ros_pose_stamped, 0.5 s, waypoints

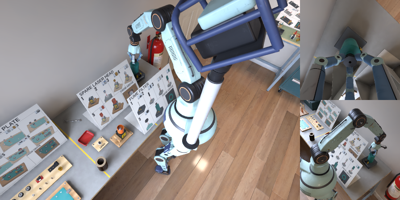R 437 -322 194, 1 0 -100, -95 32 -1, 26, tips 0 -22 146, 18 11 146, -18 10 147. Base. Camera 72 664 1121, 13 -58 -80, -95 -29 6
pose: {position: {x: 0.4366, y: -0.3218, z: 0.1943}, orientation: {x: -0.581, y: 0.814, z: -0.001, w: 0.004}}
gripper: {position: 0.0262}
thumb: {thumb_x: 0.0000, thumb_y: -0.0217, thumb_z: 0.1460}
index: {index_x: 0.0185, index_y: 0.0107, index_z: 0.1461}
middle: {middle_x: -0.0179, middle_y: 0.0095, middle_z: 0.1466}
base: {forward: 0.0000, left: 0.0000, turn_left: 0.000}

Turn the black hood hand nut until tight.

pose: {position: {x: 0.4363, y: -0.3228, z: 0.1953}, orientation: {x: -0.543, y: 0.840, z: -0.001, w: 0.003}}
gripper: {position: 0.0304}
thumb: {thumb_x: 0.0000, thumb_y: -0.0250, thumb_z: 0.1462}
index: {index_x: 0.0217, index_y: 0.0130, index_z: 0.1463}
middle: {middle_x: -0.0203, middle_y: 0.0110, middle_z: 0.1468}
base: {forward: -0.0001, left: -0.0001, turn_left: 0.000}
